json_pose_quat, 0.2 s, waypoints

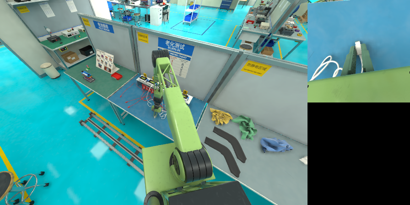R 625 60 5, -44 23 -87, 48 88 0, 15. Base. Head -10 52. Camera 14 182 1088, 61 -11 -79, -17 -99 0
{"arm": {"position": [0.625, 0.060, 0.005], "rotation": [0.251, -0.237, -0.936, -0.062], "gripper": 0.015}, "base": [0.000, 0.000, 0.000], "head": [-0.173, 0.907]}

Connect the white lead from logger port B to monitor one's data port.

{"arm": {"position": [0.625, 0.061, 0.014], "rotation": [0.251, -0.239, -0.936, -0.062], "gripper": 0.000}}
